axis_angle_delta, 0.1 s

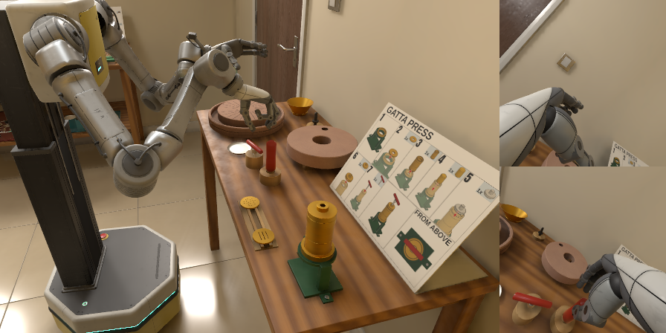R 604 -241 180, 14 0 -99, 99 8 14, 31, tips 15 27 134, 26 74 135, 7 75 135, -11 43 71. L 609 -22 328, 56 -82 -14, -81 -51 -28, 104, tips 9 10 133, 25 -112 135, 6 -113 135, -11 -113 131. Base. Camera 420 -1225 646, 13 84 -52, 99 -15 0

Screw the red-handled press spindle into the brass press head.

right position: -0.3 3.6 -1.9; rotation: -0.02 0.52 0.86 9.9; gripper: 3.2; thumb: 0.0 0.0 0.0; index: 0.0 0.0 0.0; middle: 0.0 0.0 0.0; ring: 0.0 0.0 -0.1
left position: 0.0 0.0 0.0; rotation: 0.71 0.03 -0.70 0.1
base: 0.0 0.0 0.0
